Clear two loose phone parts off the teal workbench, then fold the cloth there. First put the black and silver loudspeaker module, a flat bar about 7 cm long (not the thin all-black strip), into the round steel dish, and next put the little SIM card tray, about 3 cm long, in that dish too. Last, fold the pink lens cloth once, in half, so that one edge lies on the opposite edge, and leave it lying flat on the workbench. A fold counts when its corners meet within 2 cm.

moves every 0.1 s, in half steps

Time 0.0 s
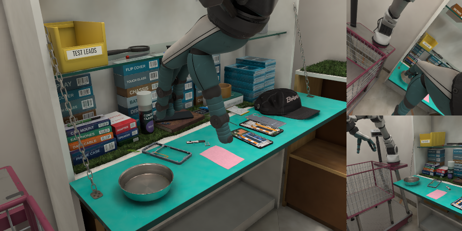C521 R504542339500600500437500578096t515488623i521606624m504606625r487607622e438472353

R499498497
Rm500498500
Ri498500500m500481499r500489501
Ri496500500m500456485r500458494
Ri495500500m502445462r502437467
Rm502458456r503449447
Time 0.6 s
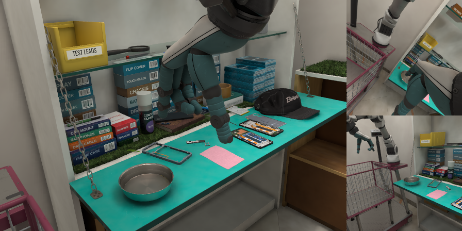C521 R504542339500600500437500578076t515488623i517605624m505553600r488551603e438472353

Ri498500500m502482469r502477457
Rr501496479
Rm500499494r500499493
Rt500501500i500499500m500500495r500500495
R500502504t500512501i500489501
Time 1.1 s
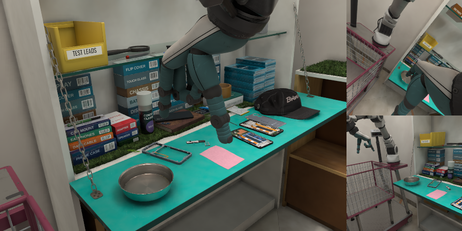C521 R504542339500600500437500578070t515489623i516604624m506544575r490540567e438472353

R501508519500502500500t500514501i500488501
R504518539500506500500t500514499i499485495
R506526556500508500500t500511493i500486488
R508534576502510501500t501513485i501486483
R509540587503512499500t500510485i501490488
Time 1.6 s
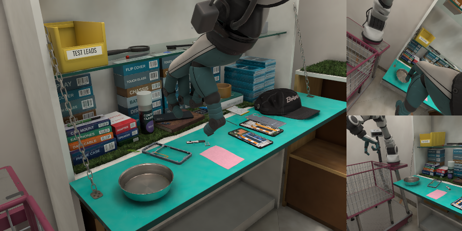C521 R506550354499600500442500582034t516512614i516578611m506544574r490540566e438470357

R509544592501512498500t501511489i501490494
R509544594500512500500t500507496i499501500
R510544597500514500500t500506497i500496498m500500499r500500498
R509544594503514499500t501504499i501496500m501500500r500500499
R509544594503512499500m501500500
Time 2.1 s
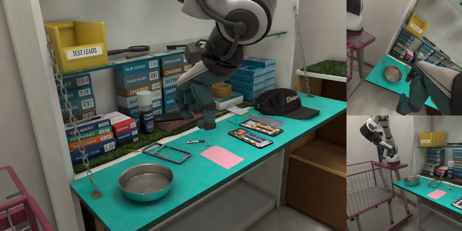C521 R508562380500600500453499588020t517522606i517571607m506544574r490540565e439470366

R509546594501512498500m500500501r500500501
R509544594501512498500t500501500i500499500
R509544594503514499500t499502499i500495498m499500499
R510544593502514501500t500508497i501490496m500500497r500500497
R509544594500512500500t500502499i500498499m500500499r500500499
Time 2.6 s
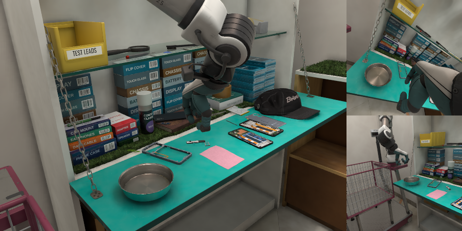C521 R510574404499600501463499593014t517526605i518565606m506544573r490540565e444474376

R509544594501512498500t500499501i499504501m500500501r500500501
R509542592501512498500i499506502r500500502
R509544594503514499500
R511544595503514499500
R509544594501512498500
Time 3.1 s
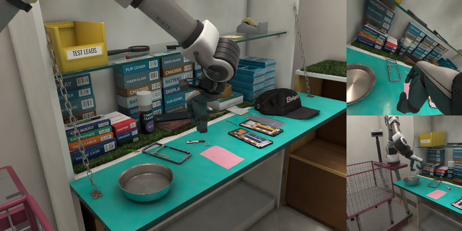C521 R513588434499600501475499597016t517525606i517569607m506544574r490540566e449480387

R509544594501512498500
R510542593501512498500
R509544594500512500500
R509544594503514499500
R510542593503514499500
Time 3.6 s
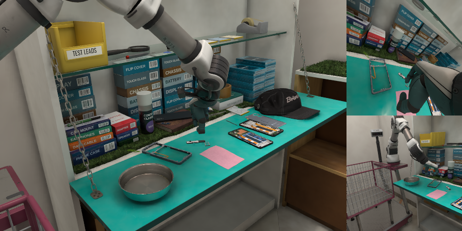C521 R516601460499600501487499599016t517525606i517569607m506544574r490540566e454490400

R510540590501512498500
R509538583501512498500
R507532570503510499500
R506522551501506498500
R503512531501504498500
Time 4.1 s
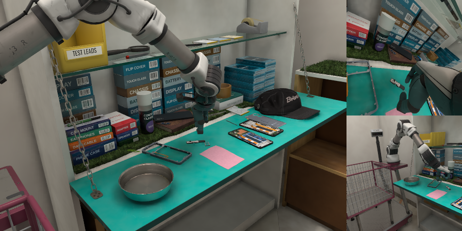C521 R517610479500600501495499600016t517525606i517569607m506544574r490540566e457501413

R501502510
R500498500
hold
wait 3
R498494495
R499492493
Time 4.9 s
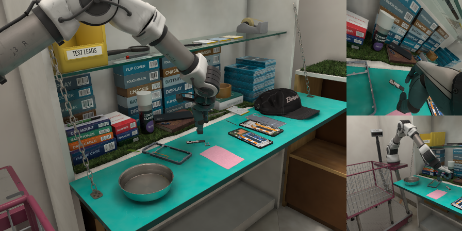C521 R517611480500600502496498600016t517525606i517569607m506544574r490540566e457501413

R500494496
hold
hold
R499504506
R500514516
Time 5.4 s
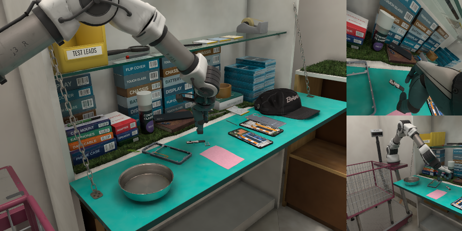C521 R517611481500600502496498600016t517525606i517569607m506544574r490540566e457502414

R502528529
R502538538
R502546542
R502550538
R501544523500500500500
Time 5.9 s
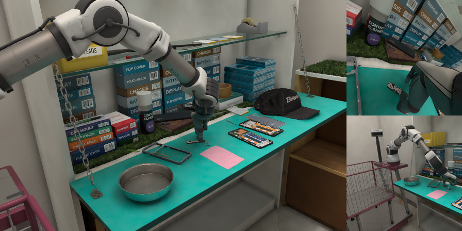C521 R518624491500600501496499600016t517525606i517569607m506544574r490540566e459513420

R500536509
R500526500
R499518497
R499516497
Rt501498504
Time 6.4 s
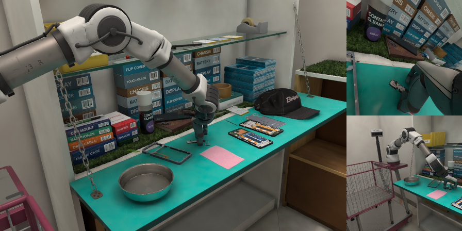C521 R518628492500600501496499600015t517527603i517568606m506544574r490540566e461518422

Rt501497504i500501501
hold
Rt501503503i500497502
R497506496t501503502
R498504495i500497502
Rt500503501i500496501
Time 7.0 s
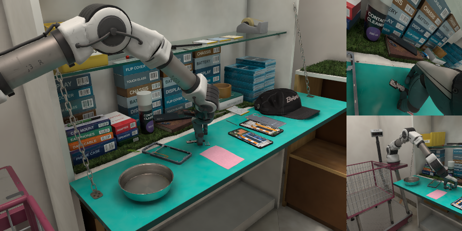C521 R518628492500600501496499600012t517528606i518565607m506544574r490540566e461518422

Rt500503501i500496501
Ri500496501
Rt500498501i500496501
Ri500496501
Ri500496501
Ri500496501
Ri500496501
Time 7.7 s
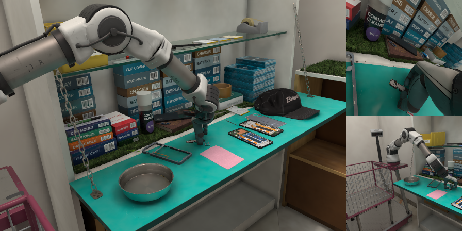C521 R518628493500600502496498600008t517528606i518558607m506544574r490540566e461518422

Ri500496501
Rt501500500i500500501
Rt501503499i501498499m500500499r500500498
Rt501504499m500500497r500500497
Ri500497499
Rm500500497r500500497
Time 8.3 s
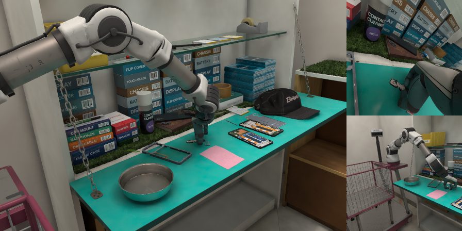C521 R518628492500600502496498600005t517531606i519557607m506544571r490540563e461518422

Rm500500497r500500497
Rm500500497
Rm500500497r500501497
hold
R497504496m500500497r500501498
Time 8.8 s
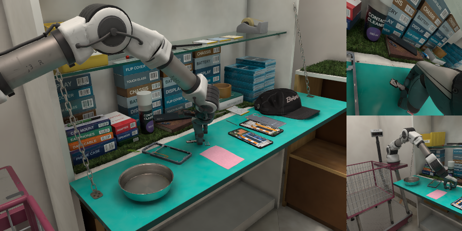C521 R518628492500600502496498600005t517531606i518557607m506544567r490541559e461518422

R497498496
R497488496m500501498r500501499
R497470496
R496450491r500501499
R486442476500502500500t499501499
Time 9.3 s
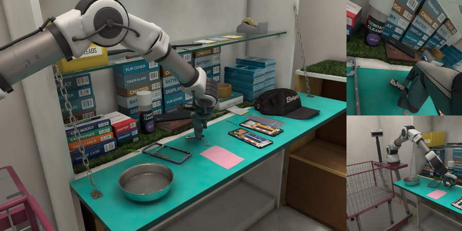C521 R517621491500600501496499600005t518531606i518557608m506545565r490542558e459513421

R476440457
R461452435500504500500
R450466417499506502500
R446478408499506502500
R442482403499506502500e479438438
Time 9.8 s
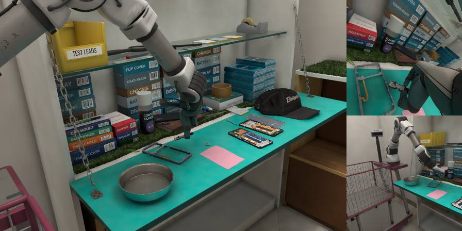C521 R506612471500600501501499600006t517530606i518557608m506545565r490542557e454494407

R440484402499506502500e477442439
R442484403499506502500e478448437
R443488404499508502500e479456436
R443492404499508502500e478460437
R443496409500506500500
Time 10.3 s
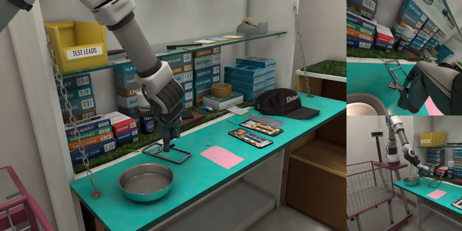C521 R490609445500600501508499600006t517530606i518557608m506545565r490542557e448480389

R447498414498504499500
R453498424499504502500
R460500436
R469500449
R477498462
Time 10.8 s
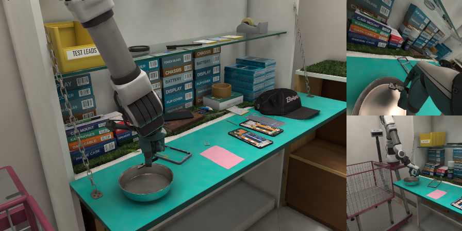C521 R480610428500600500510500599006t517530606i518557608m506545565r490542557e444474376

R488498480
R496498491
hold
hold
R499506497
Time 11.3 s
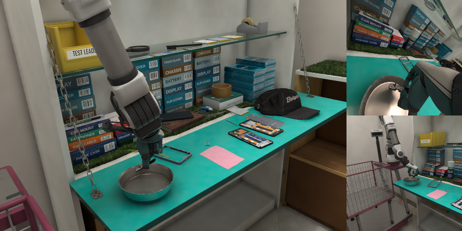C521 R479610427499600500510500599006t517530606i518557608m506545565r490542557e443473375

R500518496
R500532496498502499500
R500540496
R499544497
R499540497
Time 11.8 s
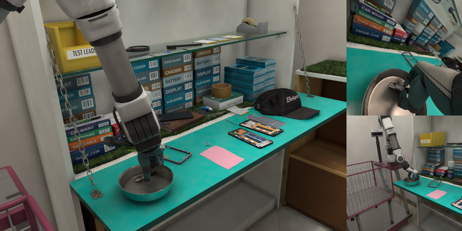C521 R479620426500600499511501599006t517530606i518557608m506545565r490542557e451480373

R499528497
R499516497
R499508497
hold
hold
Ri500497498
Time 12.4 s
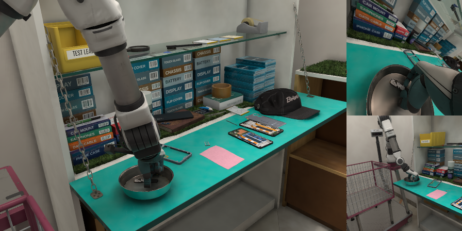C521 R479624426500600500511500599006t517531606i518557608m506545565r490542557e454484372

Rt500501500i500499500
Rt500499500i500501500
Rt500496501i500503500
Rt500495500i500505500
hold
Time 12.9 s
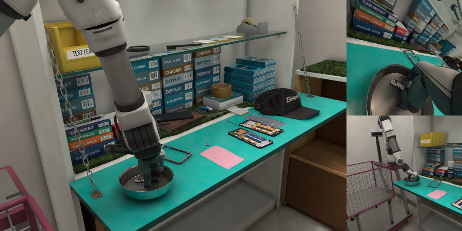C521 R479624426500600500511500599008t517529606i519558607m506545565r490542557e454484372

hold
Rt500497501i499504500
R500498500t500497501i499504500
R500490500t500496502
R500476500t499497502i499504501e487486499
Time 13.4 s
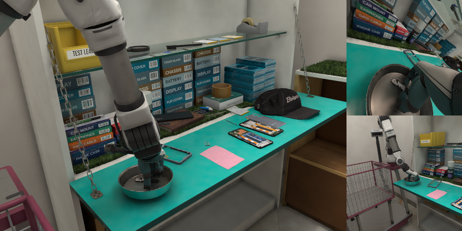C521 R479623426500600500511500599013t517525606i518562607m506545565r490542557e454483372

R500456500t500502500
R504440505t500505499i499504500m500500502r500499502
R523440524500498500500i500501500m500499505r500499505
R549452543500496500500t500502500m500499507r500499505
R567474560502494501500i500499500m500500506r500499505
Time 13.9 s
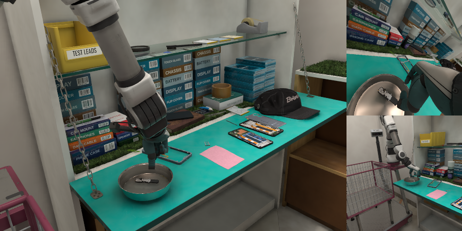C521 R484611431500600500509500600011t517529606i517566608m506544569r490541561e446476378

R576490570503494499500m500500504r500499504
R579498571501492498500m500500503
R578498573501490498500
R579500571503492499500r500500501
R581500572503492499500
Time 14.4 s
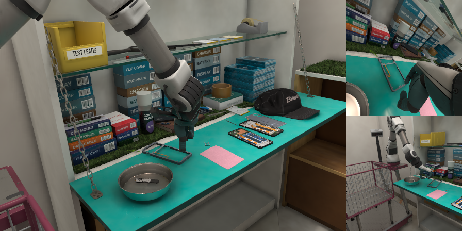C521 R505610451500600501502499600011t517529606i517565608m506543574r490540566e453486394

R579498571503492499500
R577498572503492499500
R571498565503494499500
R564498558501496498500
R549498543501498498500
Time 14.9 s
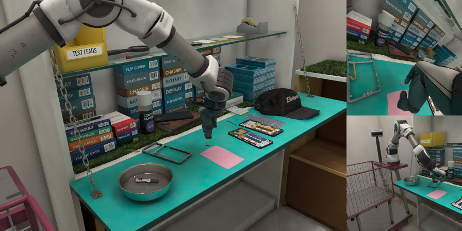C521 R525610470499600502495498600011t517529606i517565608m506543574r490540566e461503408

R535498531501498498500
R517496514
hold
hold
hold
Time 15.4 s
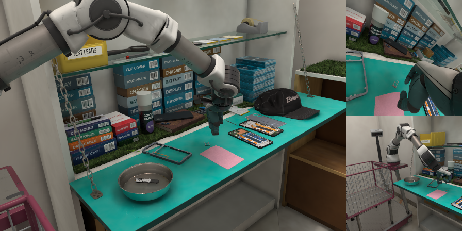C521 R529611475500600502494498600011t517529606i517565608m506543574r490540566e462508411

R499504506t500494500i500506500
R498514515t499491501i499510500
R495526529502502501500t499491501
R493536537t499495500
R493542542503502499500
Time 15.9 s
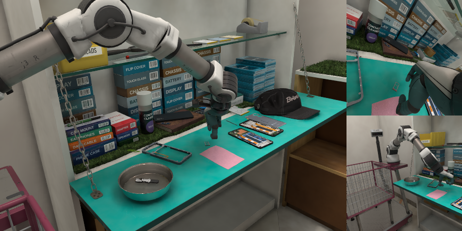C521 R529615480499600502495498600025t516520607i517575608m506544574r490540566e463514414

R493548537t500499499
R496542523
R498534508
R499524502
R499516497
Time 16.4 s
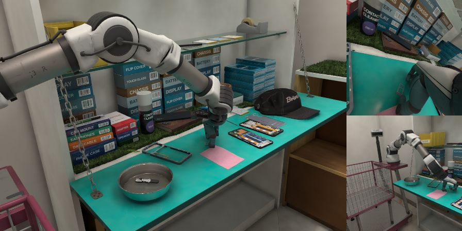C521 R528627487500600503496497600026t516518606i516575608m506544574r490540566e465522418

R499508497
hold
hold
R497504496t500504501i500495500
hold
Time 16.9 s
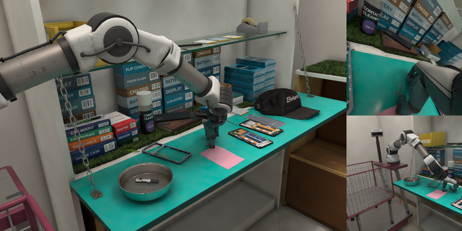C521 R528628487500600503496497600025t516519606i516574608m506544574r490540566e465523418

R499502497i500495500
R498502499i501495500
Ri501495500
Rt501502500i501495500
Rt501504500i501495500
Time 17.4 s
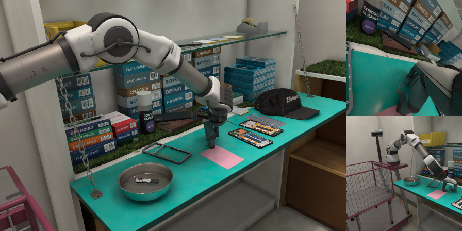C521 R528628487500600503496497600017t517522606i518565608m506544574r490540566e465523418

Rt501505500i500495500
Ri500495500
Rt500501500i500499499
Rt500503499i500497498m500500498r500500498
Ri501496498m500500497r500500497
Rt500503499i501495498m500500497
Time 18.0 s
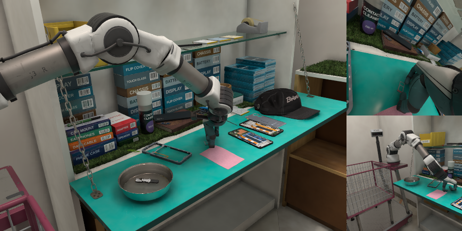C521 R528628487500600503496497600014t517525606i517565608m506544572r490540564e465523418

Rm500500497r500500497
Rm500500497r500500497
hold
Rm500500497r500501497
hold
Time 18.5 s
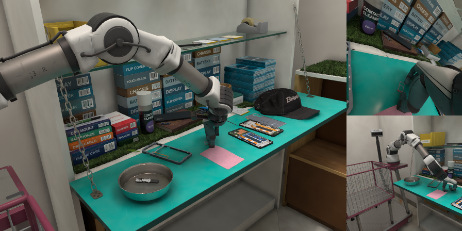C521 R528627487500600503496497600014t517526606i518565608m506544568r490541560e465523418

Rm500500497r500501498
hold
Rm500501498r500501499
R497494498
R497484498
R497468496
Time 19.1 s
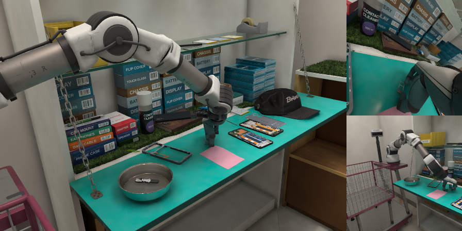C521 R527626487500600503496497600014t517526607i518565608m506545565r490542558e465522418

R496452491
R483444477500496500500
R470446460500492500500
R453456440500484500500
R439472425500478500500e485438462
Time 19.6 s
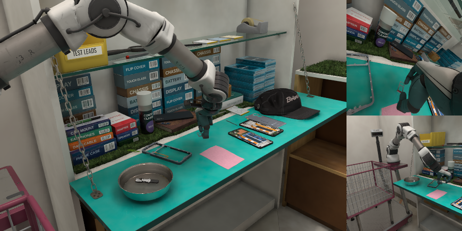C521 R519614477500600503487497599014t517526607i518565608m506545565r490542558e461507411

R431480418500472500500e486446460
R430484415497468501500
R430486411497464501500
R428486412499462502500
R431488414499462502500
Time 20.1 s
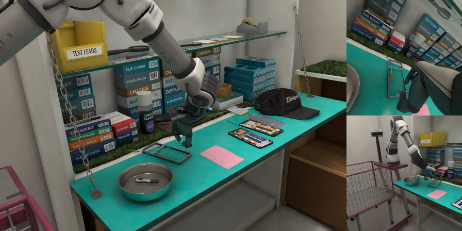C521 R501610454500600502457498590014t517526607i518565608m506545565r490542558e457493399

R431490414497462501500
R429494413497464501500
R430496415497466501500
R432498416497468501500
R436500421499474502500
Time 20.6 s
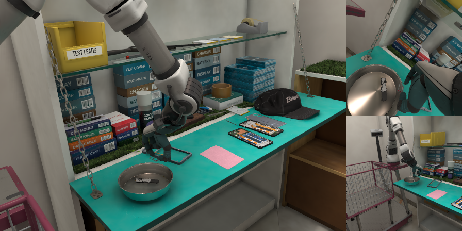C521 R482610432500600501431500573014t517526607i518565608m506545565r490542558e452484389

R445500430499480502500
R453500440499484502500
R463500455
R474500465500496500500
R486498481
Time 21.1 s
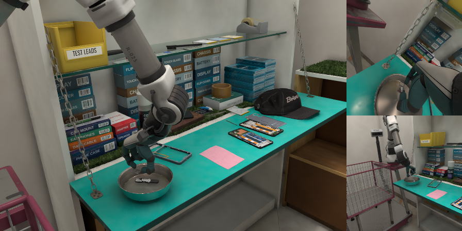C521 R473610420500600501425499566014t517526607i518565608m506545565r490542558e449479383

hold
hold
hold
hold
R497506501
R495516502
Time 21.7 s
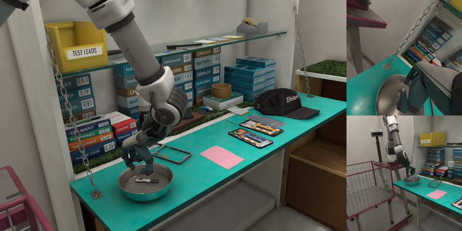C521 R472612419500600501425499566014t517526607i518565608m506545565r490542558e449479383

R495530502498500499500
R496540500
R497542498
R499538497499500502500
R501528498t499502498
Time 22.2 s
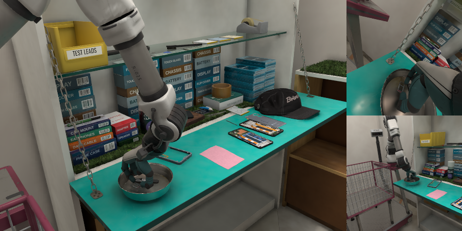C521 R471622419499600499425500566014t517526607i518565608m506545565r490542558e455486385

R498518499
R498506499
R499500497
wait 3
Rt500501499i501497499
Rt500501500i500499500
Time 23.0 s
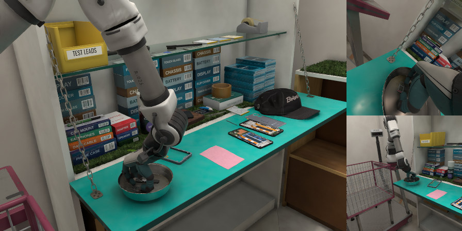C521 R471624419499600500425500566014t516526607i518565608m506545565r490542558e456488385

Rt500498500i500502500
Rt499495501i499505500
Rt499495500
Rt500499499
Rt500501499
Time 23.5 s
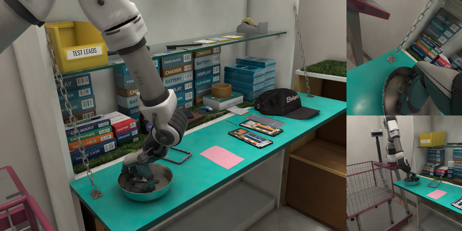C521 R471624419499600499425500566020t516522606i517569608m506545565r490542558e456488385

Ri500502501
R499496497
R499490497i500502501
R499478497i500502500
R501464498m500499504r500499503
R501452498t501500500m500500506r500499505
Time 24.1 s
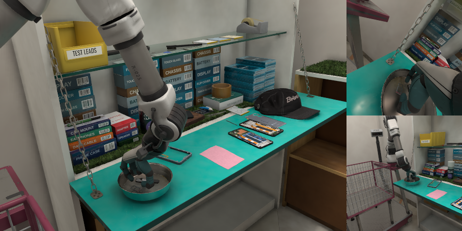C521 R471620419500600499425500566020t516523606i517571608m506544565r490542558e454485385

R501446498m500499507r500498506
R498448499m500500505r500499505
R498458499m500500503
R499470497m500500502r500500502
hold
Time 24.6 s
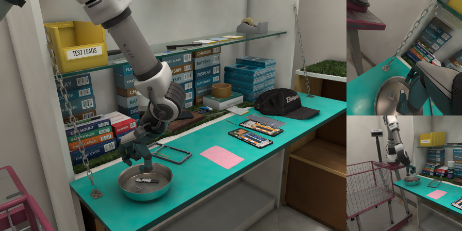C521 R471608419500600499425500566020t517523606i517571608m506544573r490540565e447477384

R501496498
hold
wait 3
Rt501498504i499503505
Rt501489514i498514514
Rt501478518i498526516
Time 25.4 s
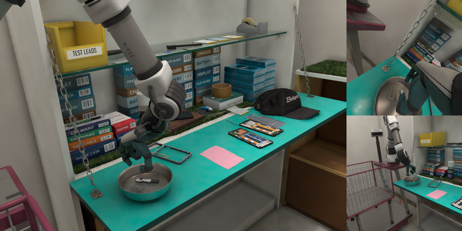C521 R471608420500600499425500566022t517521608i516574612m506544574r490540566e447477384

Rt500471512i500529509
Rt499476503
Rt498487499
Rt498494499
hold
